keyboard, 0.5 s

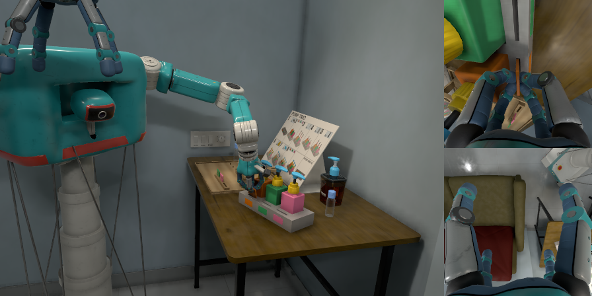R -193 6 410, 0 100 0, 54 0 84, 126, tips 0 -73 123, 72 0 123, 0 72 123, -72 0 123. L 113 396 984, 16 95 27, -18 30 -94, 4, tips 0 9 122, 9 0 122, 0 -9 122, -9 0 122. Base. Camera 1222, 1 26 97, 100 -3 0

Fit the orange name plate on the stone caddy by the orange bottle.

L> d2 f2 s2 k1 x4 index 0 0 -1 middle 0 1 0 ring 0 1 1
